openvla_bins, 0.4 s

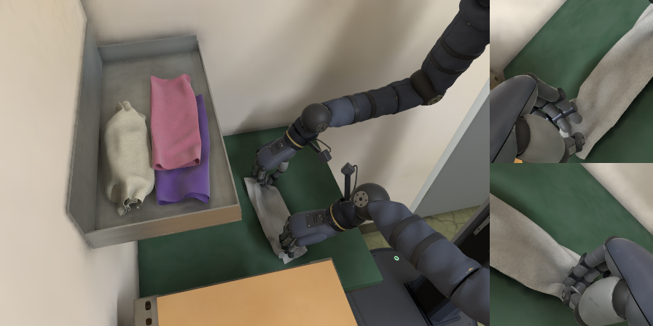R 66 51 1005, -5 66 75, -95 19 -23, 0, tips 16 48 120, 18 61 125, 3 58 125, -12 54 122, -28 56 109. L 126 184 869, -7 64 76, 100 5 4, 8, tips 15 -38 123, 22 -62 125, 4 -60 124, -12 -64 122, -28 -66 109. Camera 818, -1 -64 -76

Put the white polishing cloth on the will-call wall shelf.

128 128 128 128 128 128 0 128 128 128 128 128 128 128 128 128 128 128 128 128 128 128 136 128 128 128 127 129 90 128 132 128 127 123 128 128 123 129 128 124 128 128 124 128
